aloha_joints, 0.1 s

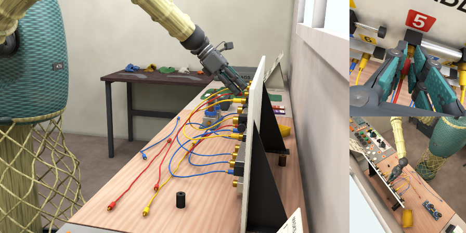R joints 120 14 51 100 63 49 -84, 874 77 297, 71 8 -70, 11 -99 0, 13. Torso joints 711. Camera 1090 -1113 527, -34 90 -27, 94 35 0
[2.097, 0.238, 0.897, 1.741, 1.093, 0.850, -1.458, 0.12, 0.711]

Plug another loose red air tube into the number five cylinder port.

[2.086, 0.229, 0.893, 1.708, 1.092, 0.834, -1.470, 0.00, 0.710]
